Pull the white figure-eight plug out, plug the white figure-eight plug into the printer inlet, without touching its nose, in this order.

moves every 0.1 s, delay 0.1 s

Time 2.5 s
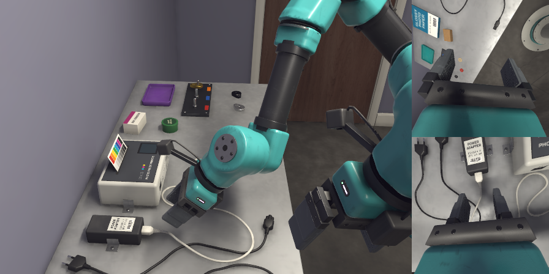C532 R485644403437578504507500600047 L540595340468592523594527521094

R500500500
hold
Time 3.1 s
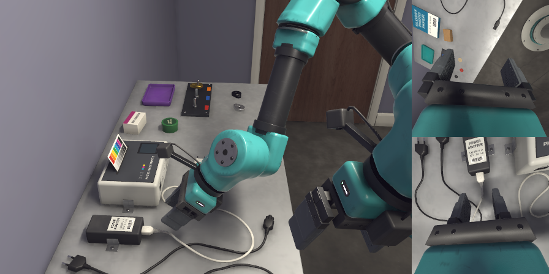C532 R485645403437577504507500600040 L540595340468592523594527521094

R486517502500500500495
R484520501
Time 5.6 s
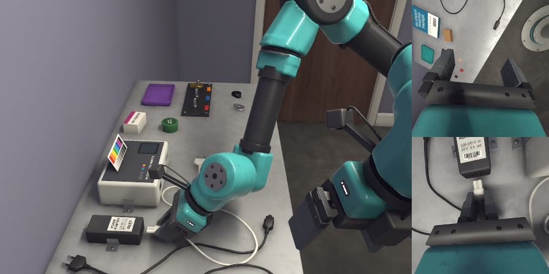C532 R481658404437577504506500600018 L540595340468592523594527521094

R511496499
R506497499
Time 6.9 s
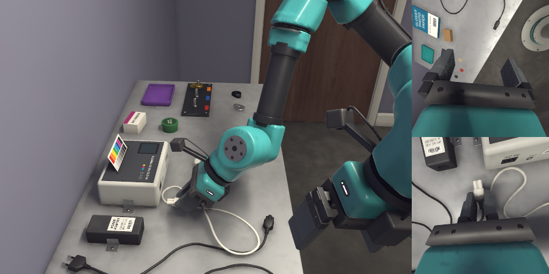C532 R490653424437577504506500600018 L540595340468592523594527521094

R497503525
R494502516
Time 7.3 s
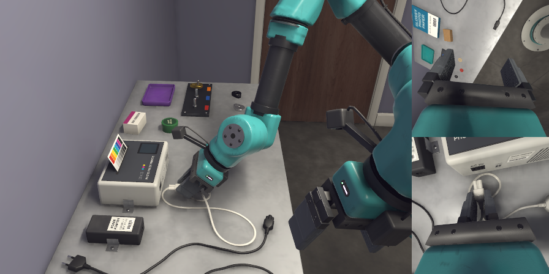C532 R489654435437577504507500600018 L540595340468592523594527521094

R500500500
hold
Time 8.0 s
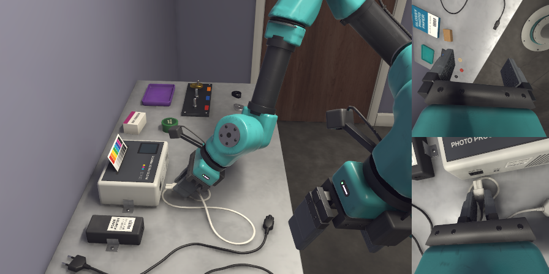C532 R487654435437577504507500600018 L540595340468592523594527521094

R495500501
R496500500
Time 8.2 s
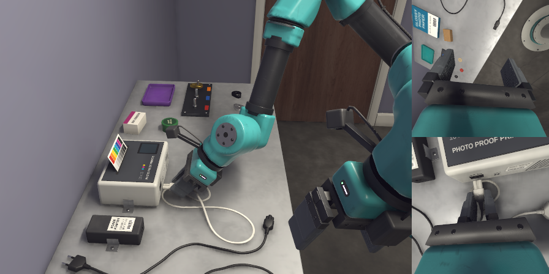C532 R486654435437577504507500600018 L540595340468592523594527521094

R497500500
R498500500
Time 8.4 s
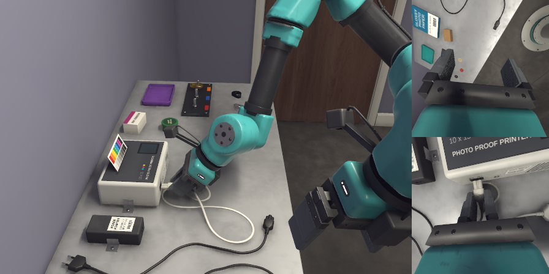C532 R485654436437577504507500600018 L540595340468592523594527521094

R497500500
R496500500
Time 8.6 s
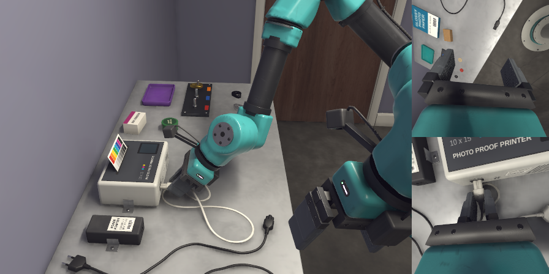C532 R484654436437577504507500600018 L540595340468592523594527521094

hold
hold
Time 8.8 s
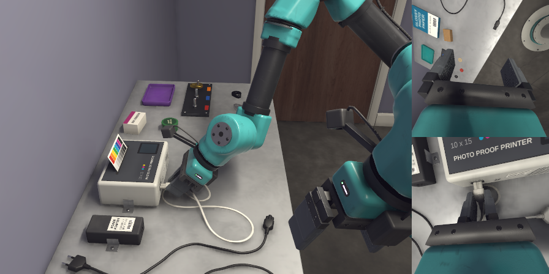C532 R484654436437577504507500600018 L540595340468592523594527521094

R496500500
R493500500
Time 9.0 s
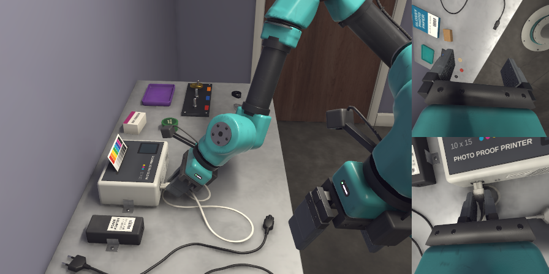C532 R484654436437577504507500600018 L540595340468592523594527521094

R491500501
R491500501
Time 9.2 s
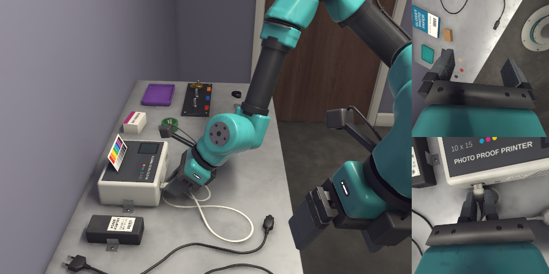C532 R483654436437577504507500600018 L540595340468592523594527521094

R491500501
R490500501
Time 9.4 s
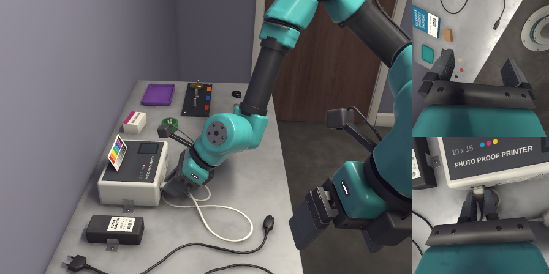C532 R482654436437578504506500600018 L540595340468592523594527521094

hold
hold
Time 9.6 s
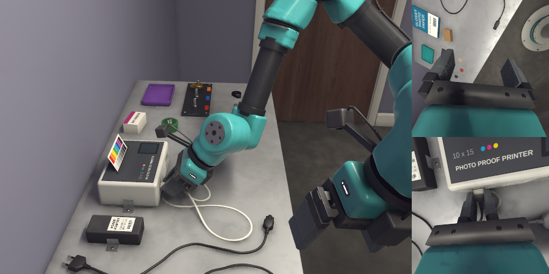C532 R481654436437578504506500600018 L540595340468592523594527521094

R496500500
R498500500
R500500500
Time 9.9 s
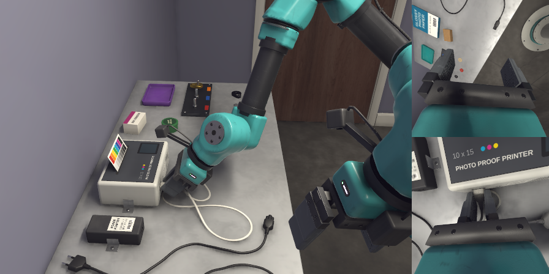C532 R481654436437578504506500600018 L540595340468592523594527521094

R501500500
hold
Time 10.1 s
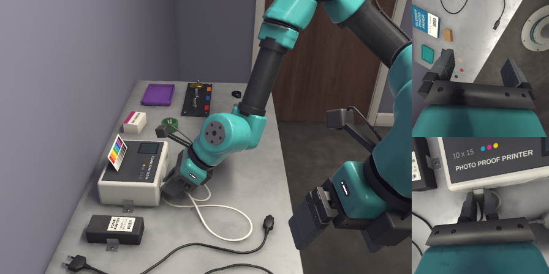C532 R481654436437577504507500600018 L540595340468592523594527521094

hold
R501500500500500500519
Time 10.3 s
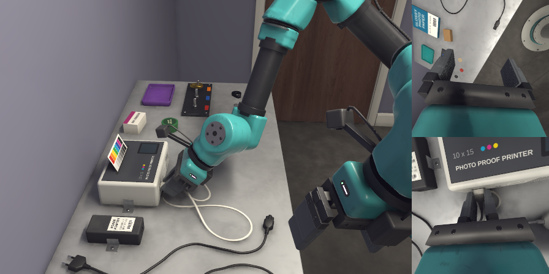C532 R481654436437577504507500600018 L540595340468592523594527521094

hold
hold
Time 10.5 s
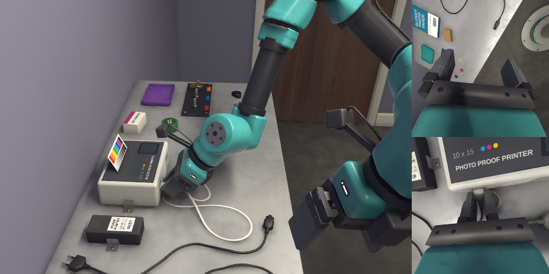C532 R481654436437577504507500600022 L540595340468592523594527521094

hold
hold
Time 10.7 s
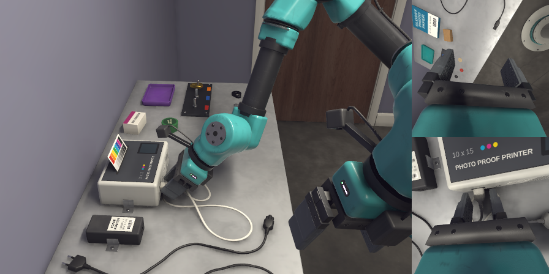C532 R481654436437577504507500600037 L540595340468592523594527521094

hold
R502497500500500500520
R505492500
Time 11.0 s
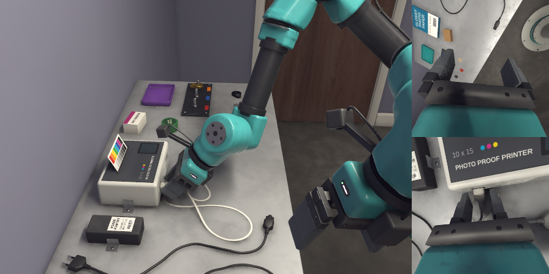C532 R481654436437577504507500600037 L540595340468592523594527521094

R510484499500500500528
R516477499
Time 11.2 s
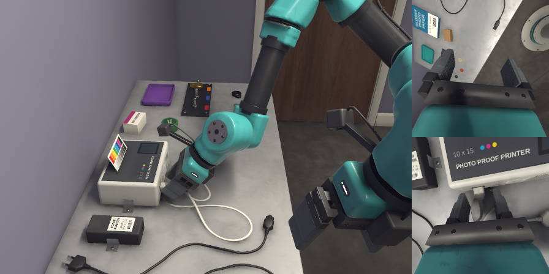C532 R482653436437577504507500600052 L540595340468592523594527521094

R522469499500500500521
R527465499
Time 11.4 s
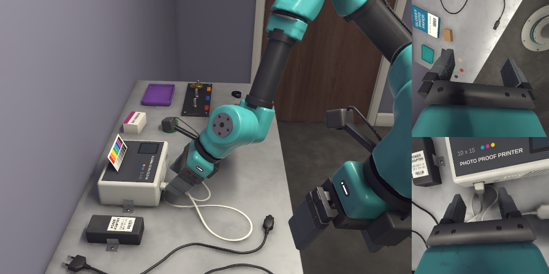C532 R484649436437577504507500600066 L540595340468592523594527521094

R529464498500500500512
R529465498
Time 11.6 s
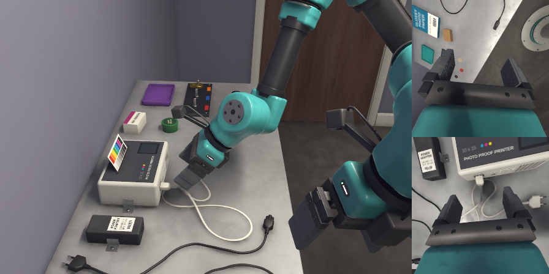C532 R490642435436577504507500600082 L540595340468592523594527521094

R524471498500500500503
R516481499
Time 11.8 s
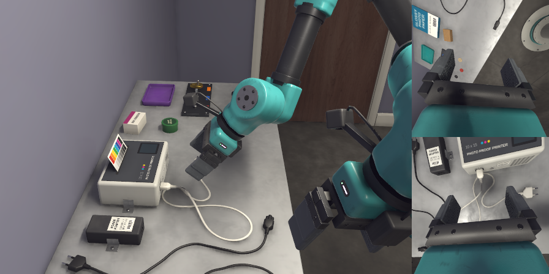C532 R498633435436577504506500600091 L540595340468592523594527521094

R508491500
R504496500
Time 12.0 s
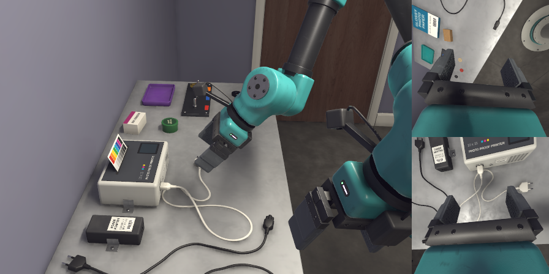C532 R501628434436577504506500600094 L540595340468592523594527521094

hold
hold
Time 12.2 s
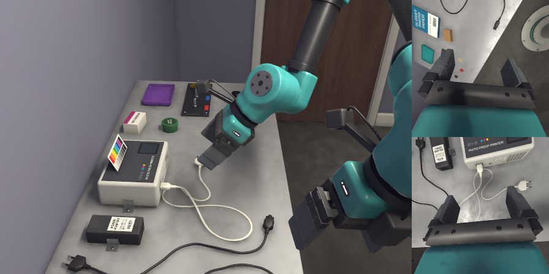C532 R502627434436577504506500600094 L540595340468592523594527521094

hold
hold
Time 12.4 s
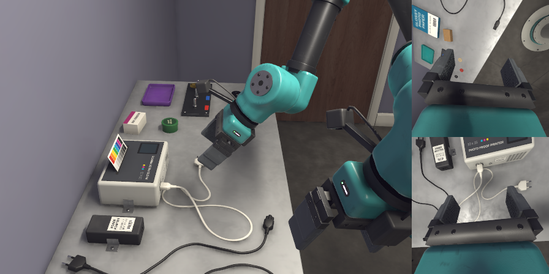C532 R503627434436577504506500600094 L540595340468592523594527521094

hold
hold
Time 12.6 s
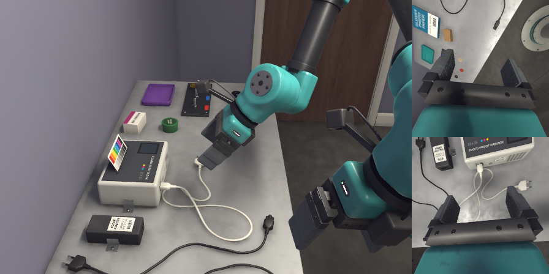C532 R502627434436577504506500600094 L540595340468592523594527521094

hold
hold
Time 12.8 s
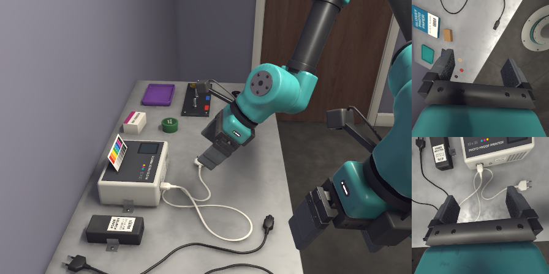C532 R502627434436577504506500600094 L540595340468592523594527521094

hold
hold
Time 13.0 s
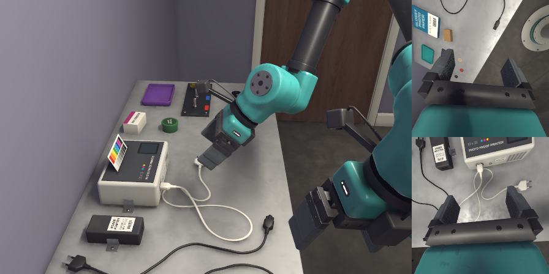C532 R502627434436577504506500600094 L540595340468592523594527521094

done
